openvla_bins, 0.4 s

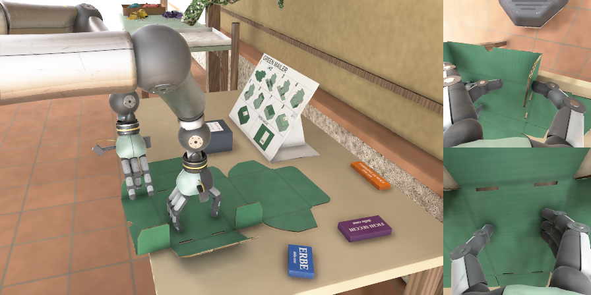R -68 179 969, -2 89 46, -93 16 -34, 86, tips 0 -52 145, 23 50 147, 0 51 147, -23 51 146. L -236 104 1019, 7 97 25, -37 -21 91, 45, tips 0 32 129, 23 -101 131, 0 -30 130, -23 -101 131. Base. Camera 631, 1 -88 -47

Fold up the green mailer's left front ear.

128 128 128 128 128 128 143 128 128 128 128 128 128 128 127 129 128 127 128 140 166 111 134 127 130 88 128 128 128 128 128 128 128 128 128 128 128 128 128 128 128
